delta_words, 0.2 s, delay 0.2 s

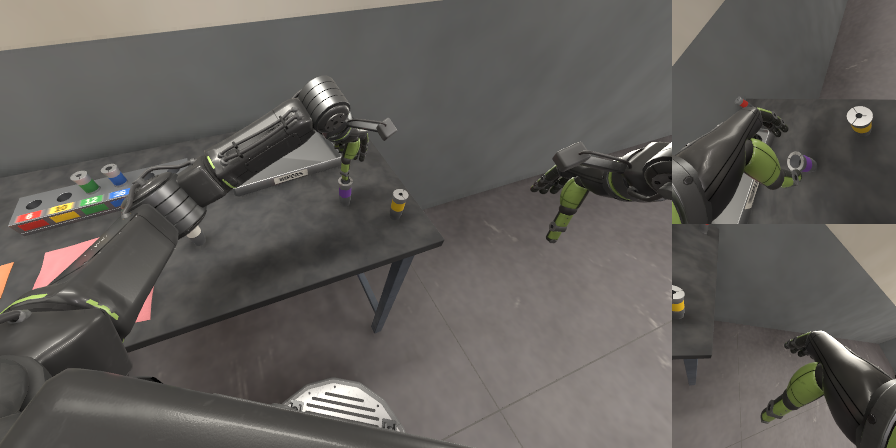R 378 366 316, 1 100 1, 25 -1 97, 96, tips 15 -12 123, 21 106 124, 4 106 125, -13 107 122, -28 104 102. L 38 412 495, 0 100 0, -42 0 -91, 64, tips 15 -7 124, 24 -86 126, 6 -86 125, -10 -41 66, -21 -39 60. Base. Head 10 52. Camera 542, 0 79 61, 100 0 0

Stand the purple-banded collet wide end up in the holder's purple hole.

R right 0 tipaway 0 L left 4 down 5t500500500i500500500m500500500r500500499l500500500 B500500500
